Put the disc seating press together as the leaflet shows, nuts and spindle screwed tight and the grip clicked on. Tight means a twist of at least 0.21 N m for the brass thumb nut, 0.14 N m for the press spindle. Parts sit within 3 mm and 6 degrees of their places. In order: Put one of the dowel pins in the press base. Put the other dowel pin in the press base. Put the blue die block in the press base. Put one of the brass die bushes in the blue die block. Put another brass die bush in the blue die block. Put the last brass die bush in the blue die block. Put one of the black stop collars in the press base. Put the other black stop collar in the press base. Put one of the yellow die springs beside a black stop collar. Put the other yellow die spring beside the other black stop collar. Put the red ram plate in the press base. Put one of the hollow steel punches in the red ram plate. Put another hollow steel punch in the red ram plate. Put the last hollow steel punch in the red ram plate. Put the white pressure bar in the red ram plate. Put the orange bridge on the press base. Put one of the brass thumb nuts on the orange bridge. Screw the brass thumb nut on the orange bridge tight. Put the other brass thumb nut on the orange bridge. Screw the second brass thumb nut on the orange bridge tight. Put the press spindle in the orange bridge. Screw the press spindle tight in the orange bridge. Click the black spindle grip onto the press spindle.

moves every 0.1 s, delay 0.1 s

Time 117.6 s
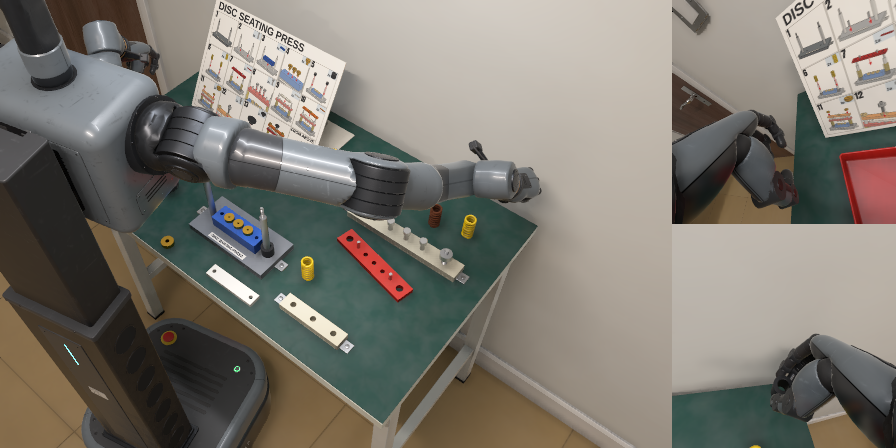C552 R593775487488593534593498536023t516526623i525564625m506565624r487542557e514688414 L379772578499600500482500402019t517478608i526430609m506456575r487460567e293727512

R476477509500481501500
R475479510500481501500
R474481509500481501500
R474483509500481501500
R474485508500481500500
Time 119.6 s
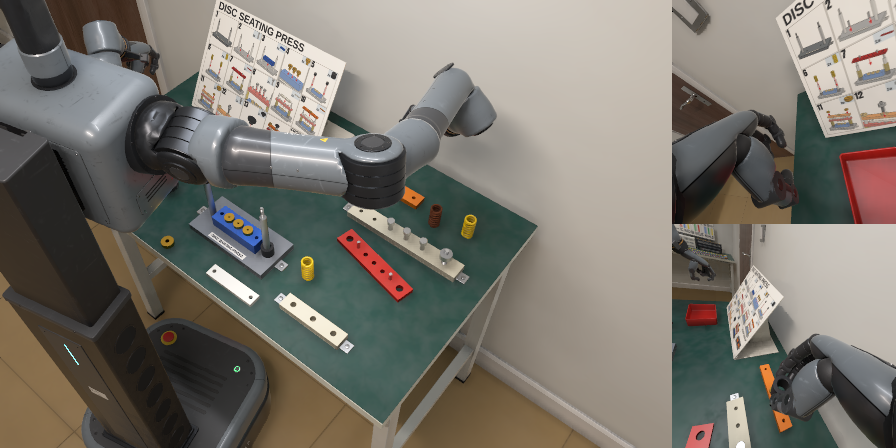C552 R536751498464593493481500598023t517526624i525564625m506565624r486543557e513676410 L379772578499600500482500402019t517478608i526430609m506456575r487460567e293727512

R473496503500482500500
R472497503500482500500
R472497503500482500500
R473498503499481500500
R473498502499482500500
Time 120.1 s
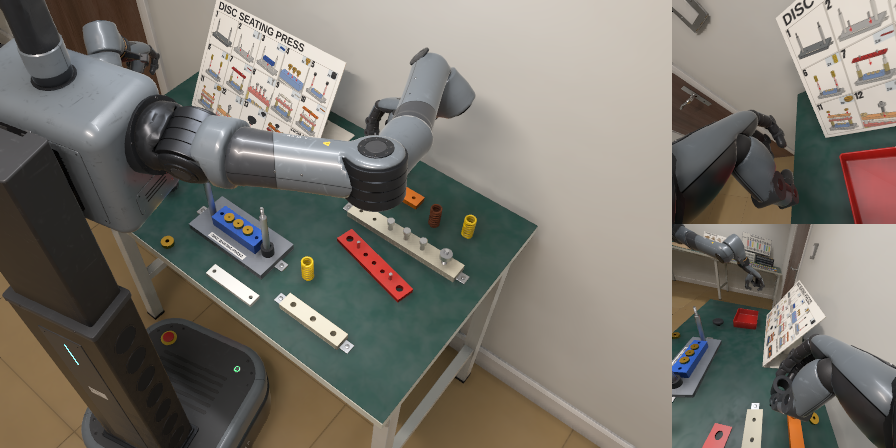C552 R521749499469593481449500586023t517526624i525564625m506565624r486543557e514680413 L379772578499600500482500402019t517478608i526430609m506456575r487460567e294727512

R472498502500482501500
R472498502500482501500e503507510
R472499502500482500500
R472498502500482500500
R471499501500482500500
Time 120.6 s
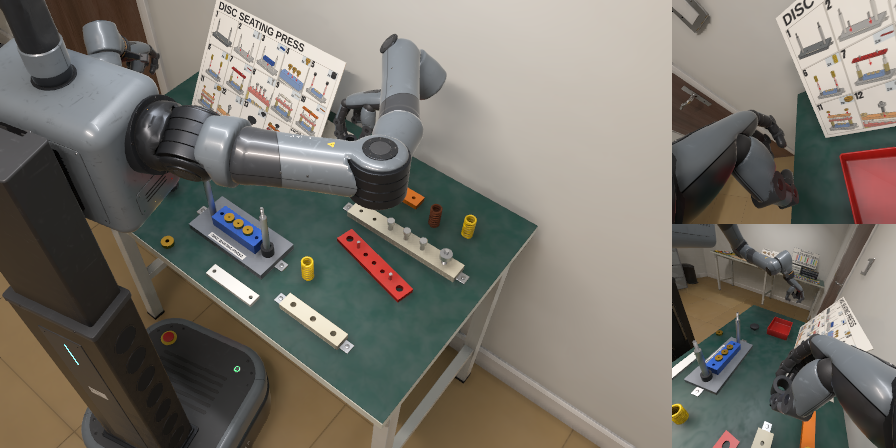C552 R505748500478593470421500561023t517526624i525564625m506565624r486543557e516685419 L379772578499600500482500402019t517478608i526430609m506456575r487460567e294727512

R471499501500482500500
R471499500500482501500
R471499500500482501500t501514497m500495499
R470499500500482500500
R470499500500482500500
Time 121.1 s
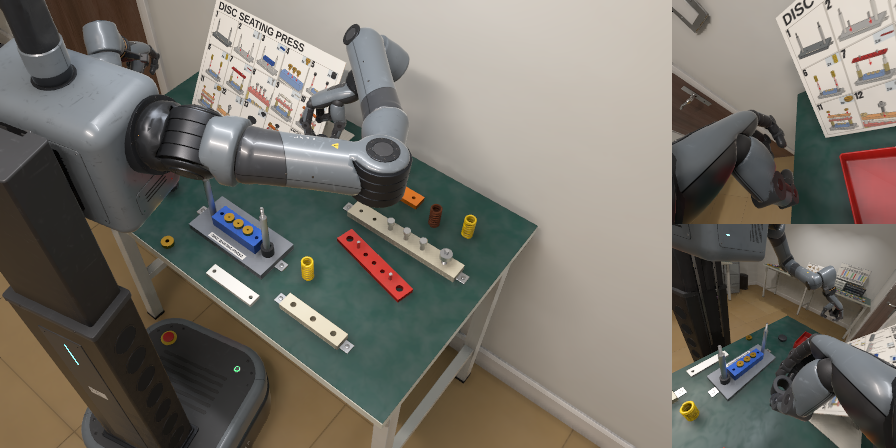C552 R489748499489593465405500530023t517526624i525564625m506566625r486543557e516692425 L379772578499600500482500402019t517478608i526430609m506456575r487460567e294727512

R469500500500482500500
R469500499500482500500
R469500498500482500500
R469500498500482500500
R468501498500482501500e498511523
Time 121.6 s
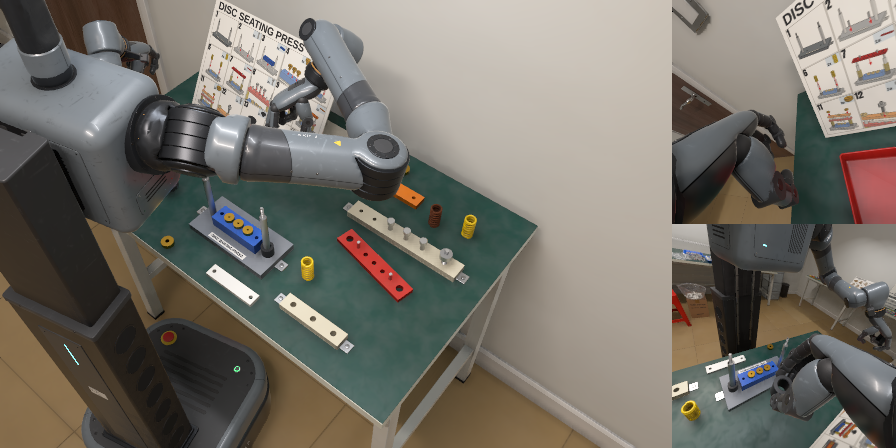C552 R473748498502593463400500496023t517526624i525564625m506566625r486543557e516699435 L379772578499600500482500402019t517478608i526430609m506456575r487460567e294727512

R467501498500482501500
R467501497500482500500
R466501497500482500500
R465501496500482500500
R464502496500482500500e490510531
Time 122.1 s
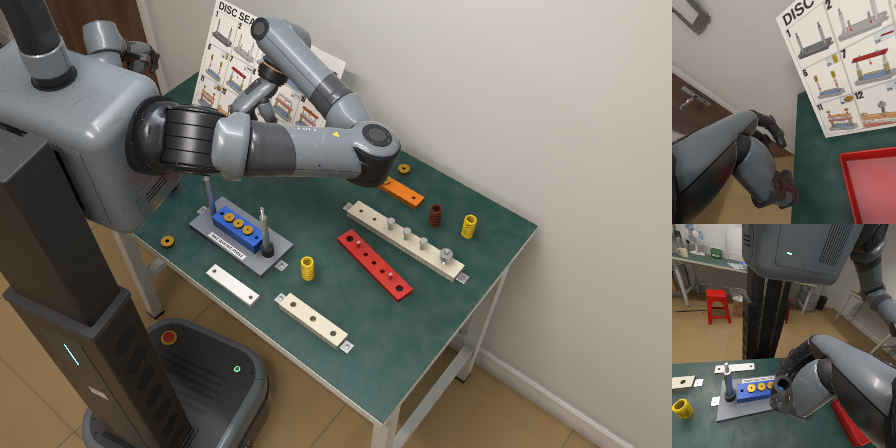C552 R455749497514593465407500462023t517526624i525564625m506566625r486543557e513706450 L379772578499600500482500402019t517478608i526430609m506456575r487460567e293727512

R463503495500482500500e490502534
R462503495500482501500e489499535
R464504495500484501500e488496535
R466506494500486500500e486499532
R470507494500490500500
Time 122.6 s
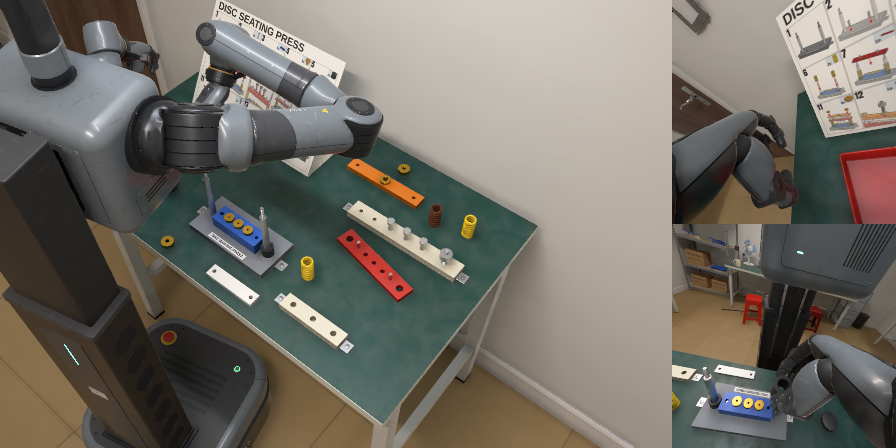C552 R437751494524593471422500437023t517526624i525564625m506566625r486543557e507706465 L379772578499600500482500402019t517478608i526430609m506456575r487460567e294727512

R475509496500495501500
R484510497
R493510498
R499507499
R500504500
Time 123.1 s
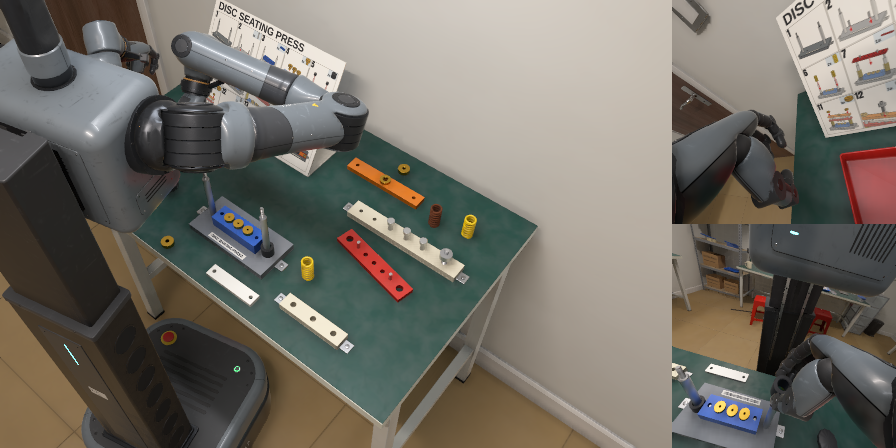C552 R428756493525593472427499432023t517526624i525564625m506566625r486543557e501710472 L379772578499600500482500402019t517478608i526430609m506456575r487460567e293727512

R500502501
hold
hold
hold
R500501500501500500500
R500502500
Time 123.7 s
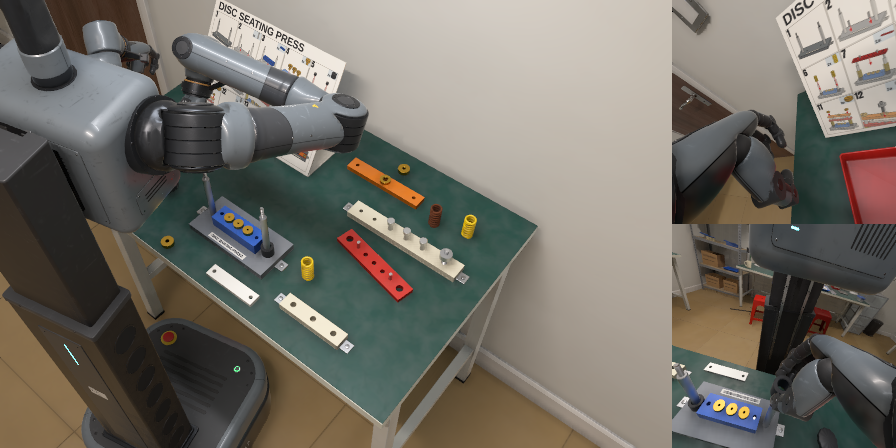C552 R428757493525593473427499432023t517526624i525564625m506566625r486543557e501711472 L379772578499600500482500402019t517478608i526430609m506456575r487460567e293727512

R500507500501500500500
R500513500
R500516500
R500515500
R500511500
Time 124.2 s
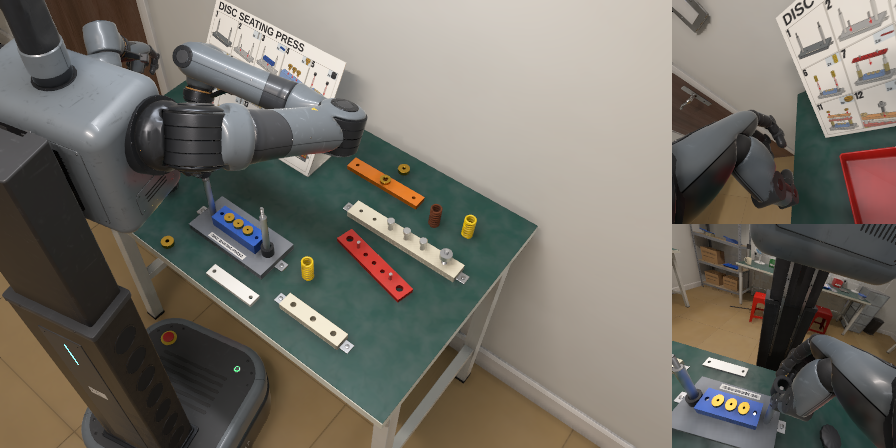C552 R428763493525593473427500432023t517526624i525564625m506566625r486543557e501713471 L379772578499600500482500402019t517478608i526430609m506456575r487460567e293727512

R500508500
R500506500
R500505500
R500504500
hold
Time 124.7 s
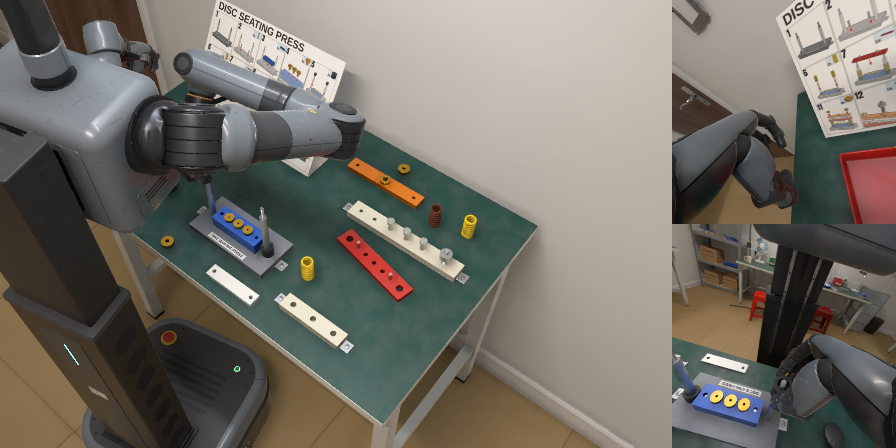C552 R428767493525593473427500432023t517526624i525564625m506566625r486543557e500715471 L379772578499600500482500402019t517478608i526430609m506456575r487460567e293727512

hold
hold
R501511499501499501500
R501522499502499501500
R500528499501500501500
R500532500
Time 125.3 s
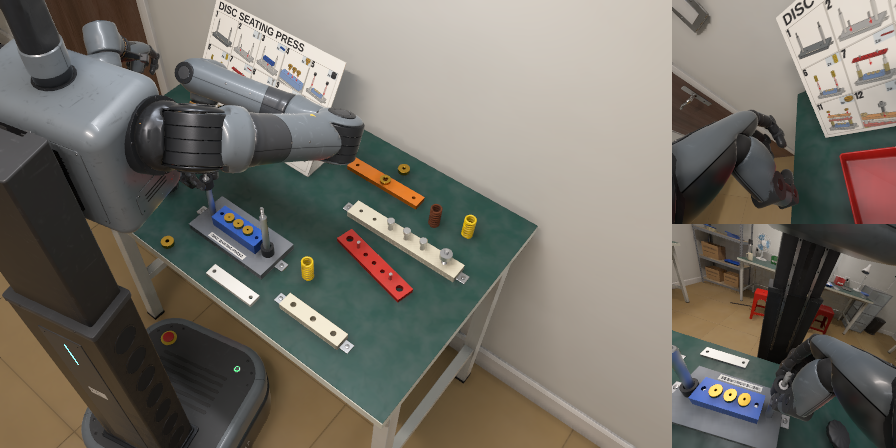C552 R428773493524594475427500431023t517526624i525564625m506566625r486543557e500716470 L379772578499600500482500402019t517478608i526430609m506456575r487460567e293727512

R500534500
R500533500
R500531500
R500528500
R499524500
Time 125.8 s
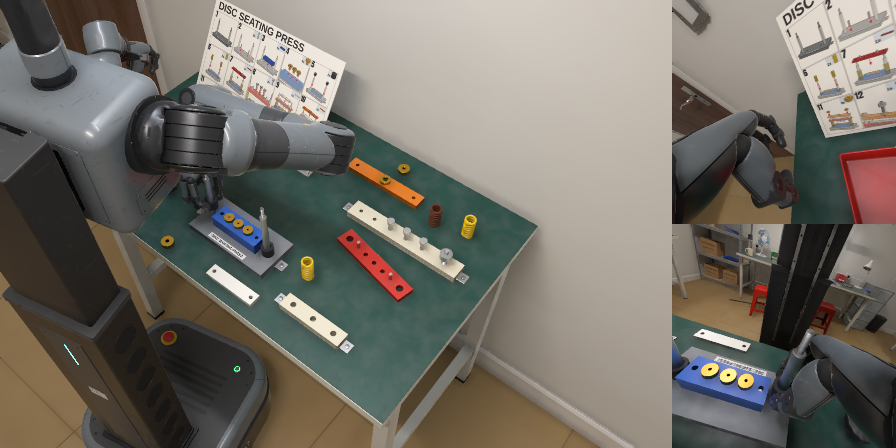C552 R428793493524594474427500431023t517526624i525564625m506566625r486543557e495724468 L379772578499600500482500402019t517478608i526430609m506456575r487460567e293727512

R500519500
R500512500
R500506500
R500503500m500494498
R500502499
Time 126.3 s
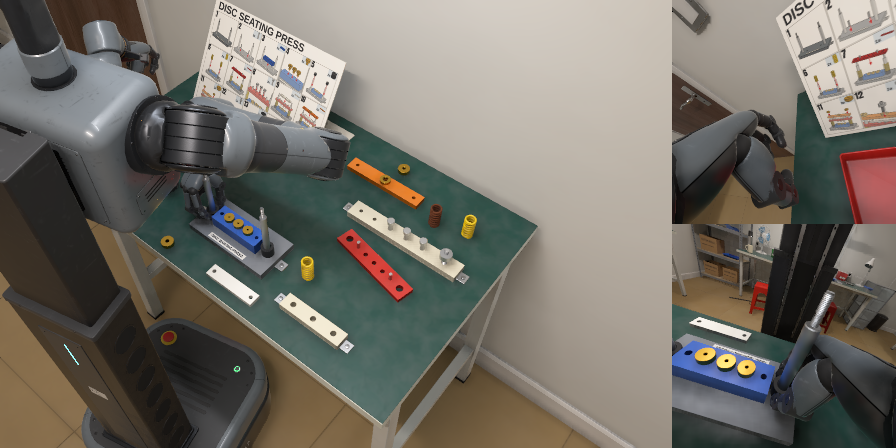C552 R428798493524594475427500431023t517526624i525564625m506566625r486543557e493727468 L379772578499600500482500402019t517478608i526430609m506456575r487460567e293727512

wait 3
Rt501507499i500496499m500497499
Rt499500500i500499500m500499500
R501502500t500499500i500501500m500501500
Rt500499500i500502500m500502500
Rt500498500i500503500m500503500
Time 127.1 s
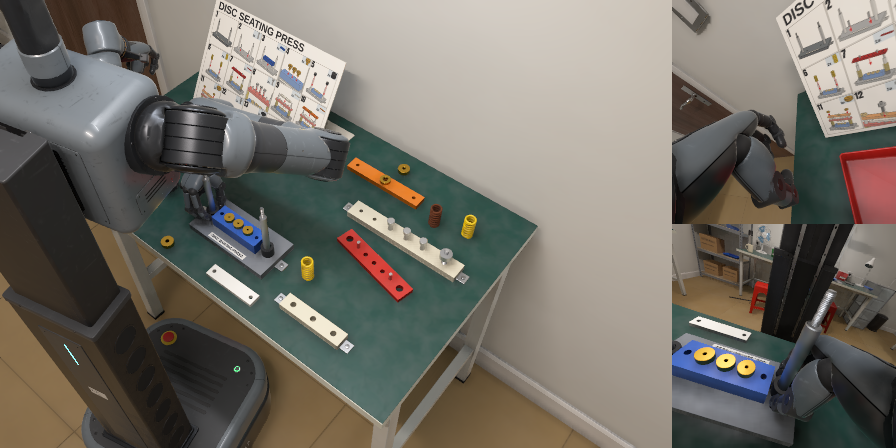C552 R428799493524594475427500431026t517524624i525565625m506566625r486543557e493727468 L379772578499600500482500402019t517478608i526430609m506456575r487460567e293727512

Rt500498500i500503500m500503500
Rt500493500i501510500m500510500r500499504
Rt500495500i501508500m500511500r500499505
Rt500497500m500510500r500499505
Rr500499505
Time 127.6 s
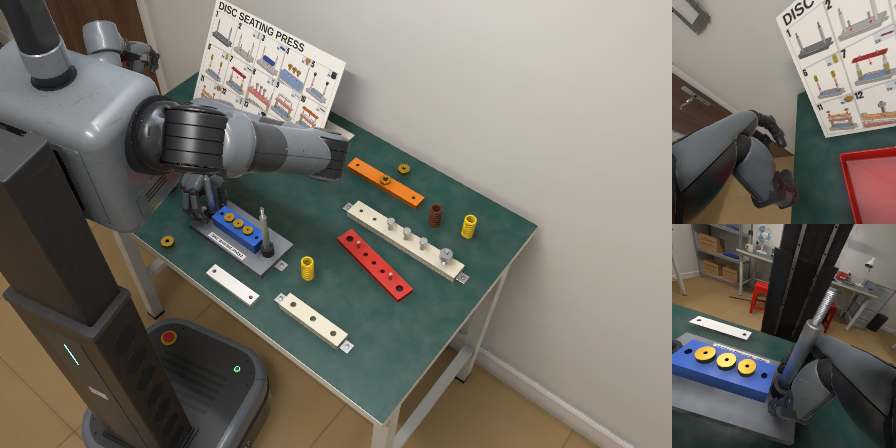C552 R428799493524594475427500431041t516518624i526575625m506576624r487542561e493727468 L379772578499600500482500402019t517478608i526430609m506456575r487460567e293727512

Rr500499504
Rm500501500r500499503
Rm500500501r500499502
Rm500499501
Rm500498501
Rm500498500
Rm500497500
R500496500
R500489500m500497500
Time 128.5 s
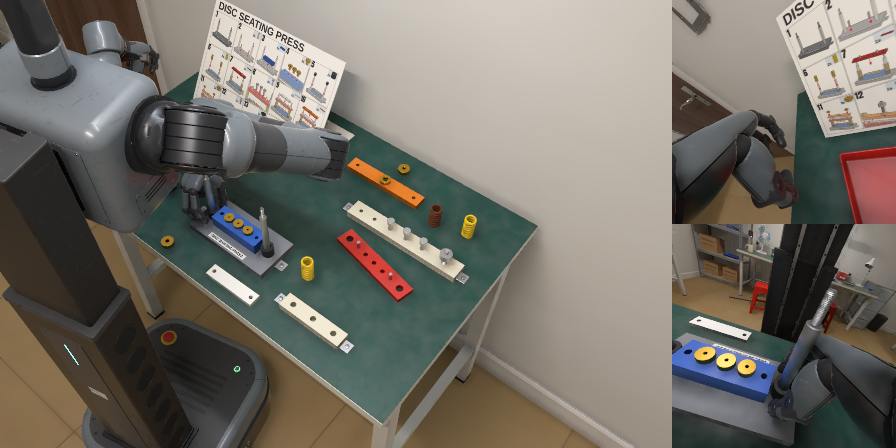C552 R428799493524594475427500431042t516518624i526576625m506577625r487540566e493727468 L379772578499600500482500402019t517478608i526430609m506456575r487460567e293727512

R500479500m500499500
R500469499e510486502
R501460499
R502453499
R504449497
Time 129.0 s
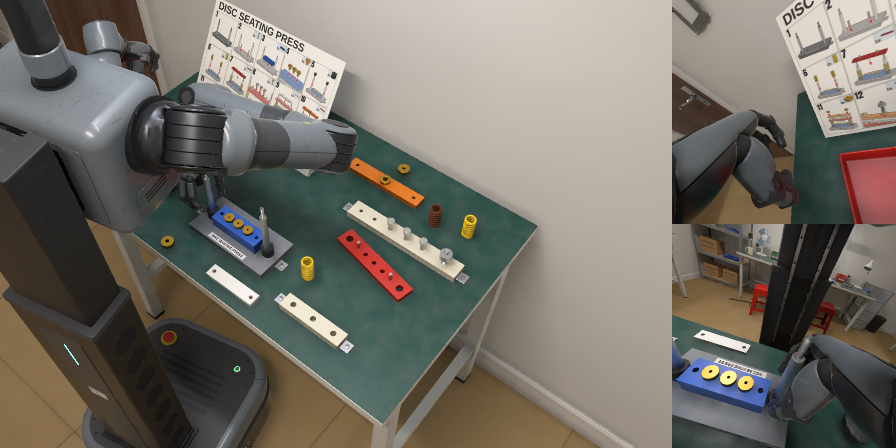C552 R429783493524594475427500431041t516518624i526576625m506575625r487540566e499719469 L379772578499600500482500402019t517478608i526430609m506456575r487460567e293727512

R508447495
R513449493
R519452491
R527456490
R535462489
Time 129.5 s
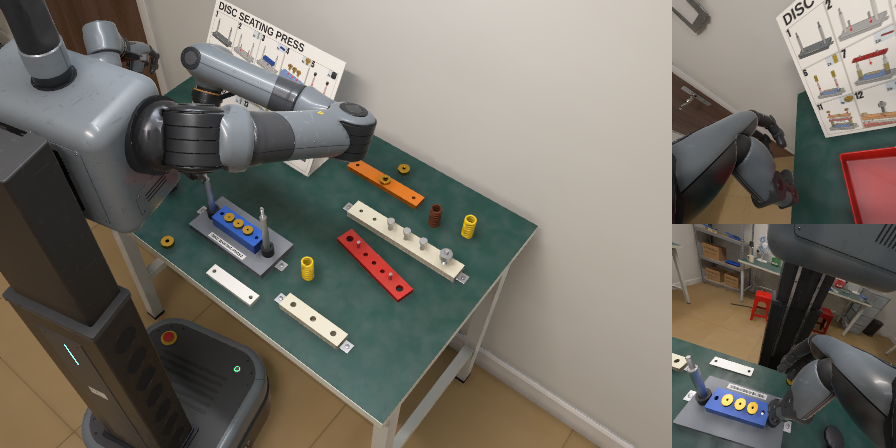C552 R434758490524594476427501431041t516518624i526576625m506575625r487540566e506709465 L379772578499600500482500402019t517478608i526430609m506456575r487460567e293727512

R542470488
R547478488
R550485489e514471461
R552490490
R551493492499502499500
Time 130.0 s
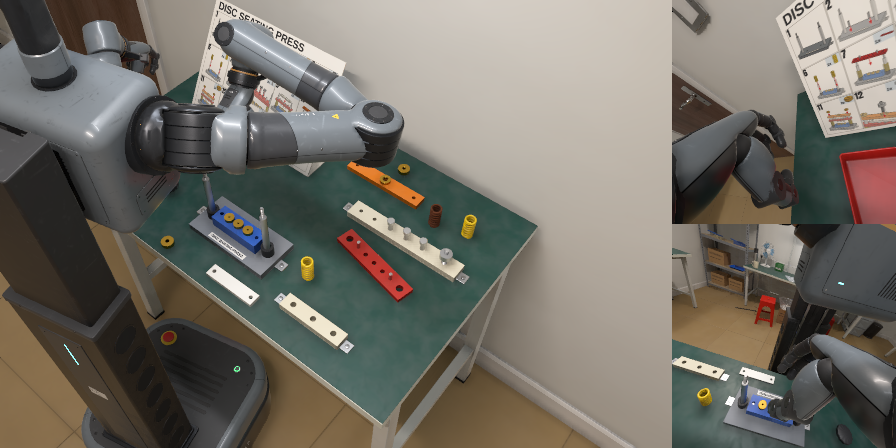C552 R457743484523594476427500431041t516518624i526576625m506575625r487540566e516694447 L379772578499600500482500402019t517478608i526430609m506456575r487460567e293727512

R547496494499506500500
R543498495500511500500
R538499496500516499500
R533500497499518499500
R531501498500518500500
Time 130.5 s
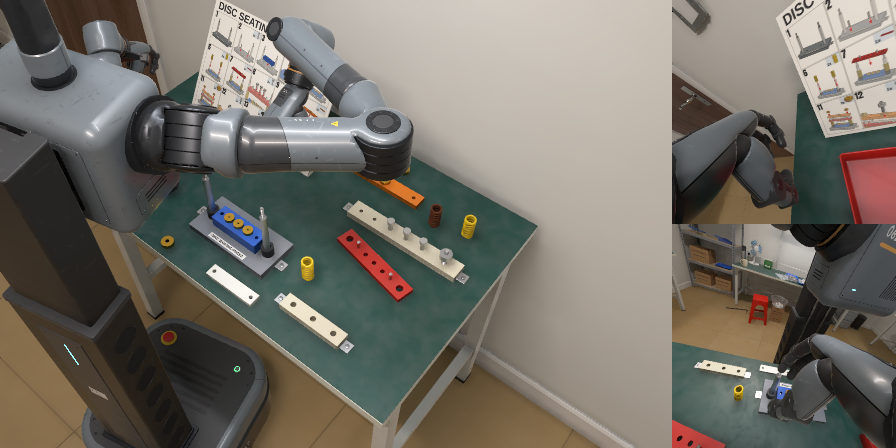C552 R483740481518594471415500447041t516518624i526576625m506575625r487540566e517681428 L379772578499600500482500402019t517478608i526430609m506456575r487460567e293727512

R530502498500519500500
R529501498500518499500
R528502498500518499500
R527502498500518500500
R526502498500518500500
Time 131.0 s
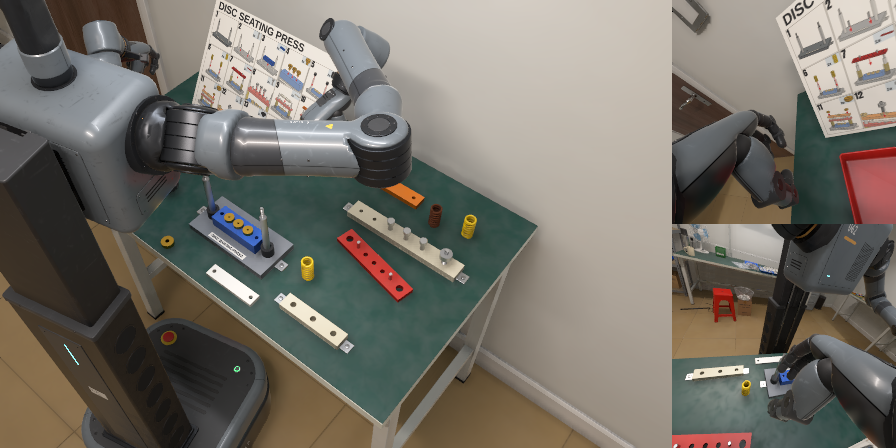C552 R497741480509594467403500475041t516518624i526576625m506575625r487540566e516676421 L379772578499600500482500402019t517478608i526430609m506456575r487460567e293727512

R525502499500519500500
R525503499500519500500
R525503499500518499500
R525503498500518499500
R524503498500518500500
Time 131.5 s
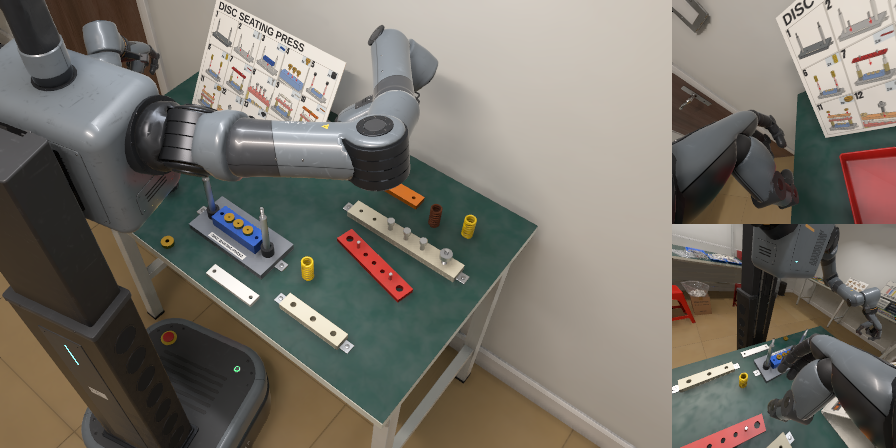C552 R512743479496594466401500514041t516518624i526576625m506575625r487540566e514672416 L379772578499600500482500402019t517478608i526430609m506456575r487460567e293727512

R524504499500518500500
R524504499500519500500
R524504499501519499500
R523504499501518499500
R522504499500518500500
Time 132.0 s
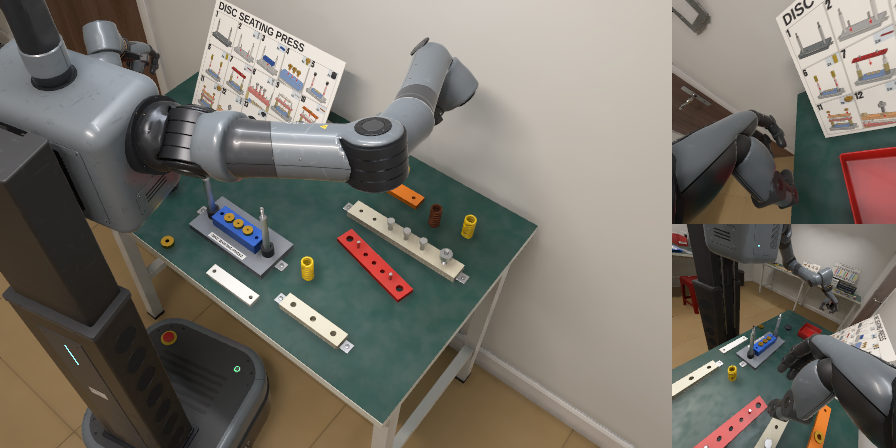C552 R525745479484594470412500547041t516518624i526576625m506575625r487540566e513672414 L379772578499600500482500402019t517478608i526430609m506456575r487460567e293727512

R523504499500518500500
R523505499500518500500
R523506499500518500500
R522506500500519500500
R522506499500519499500
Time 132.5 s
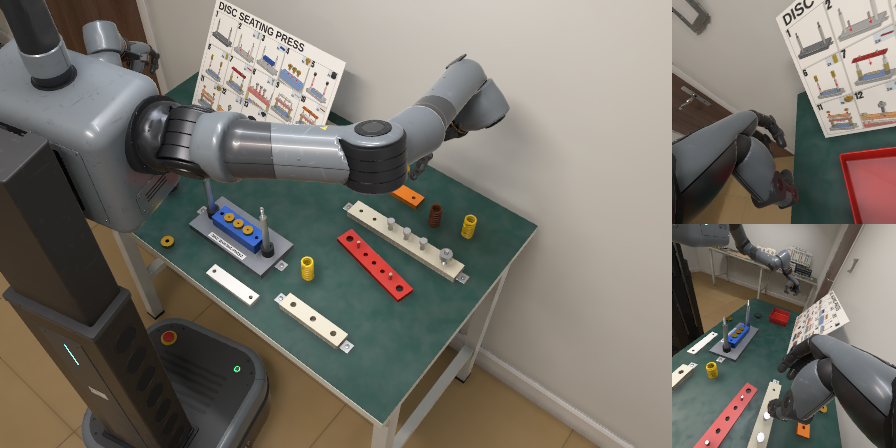C552 R537748479474594477433500575041t516518624i526576625m506575625r487540566e513672414 L379772578499600500482500402019t517478608i526430609m506456575r487460567e293727512

R522507499500518499500
R523507499500518500500
R523508500500518500500
R522508499500519499500
R522509499500519499500
